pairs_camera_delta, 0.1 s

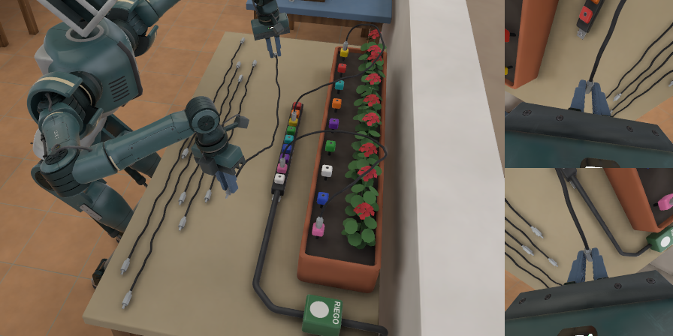R -54 41 1133, 23 72 66, 79 25 -56, 13. L 73 -371 1565, 18 66 73, -98 20 6, 13. Base. Camera 1000, 0 -71 -70

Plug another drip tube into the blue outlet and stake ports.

R: position x=+25 y=-11 z=-25 rotation rx=+6.0 ry=+7.2 rz=-1.3 grip=-13 | L: position x=+22 y=+3 z=-34 rotation rx=-6.7 ry=-0.7 rz=-4.2 grip=-13 | base forward=+0 left=+0 turn_left=+0.0
